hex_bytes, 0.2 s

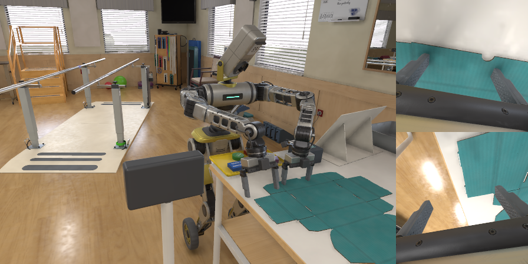R 230 514 802, 16 94 -29, 92 -4 38, 110. L 424 584 993, 0 100 -1, 96 0 29, 109. Base. Camera 1399, 0 35 94, 100 -1 0

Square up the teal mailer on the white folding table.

8008008008008008000008CF6477FE7F58167AE000800800800
